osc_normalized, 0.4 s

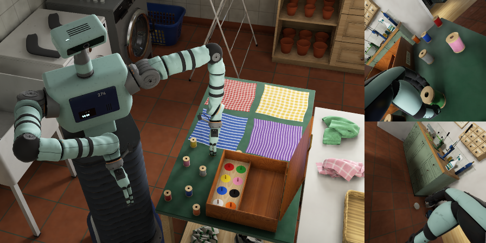R 404 5 270, 0 0 -100, 100 0 0, 81, tips 13 -10 103, 18 89 104, 3 90 105. L 158 485 39, 0 0 -100, -90 43 1, 37, tips 13 -14 104, 18 -65 106, 4 -63 105. Base. Camera 1386 -110 1550, -68 25 -69, 39 92 -5

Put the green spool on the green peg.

[0.000, 0.000, 0.000, 0.000, 0.000, 0.000, -1.00, 0.000, 0.000, 0.000, 0.000, 0.000, 0.000, 0.000, 0.000, 0.000, 0.000, 0.000, 0.000, 0.000, 0.000, 0.000, 0.42, 0.002, -0.028, 0.000, 0.000, 0.054, 0.000, 0.000, 0.039, 0.000, 0.000, 0.000, 0.000]
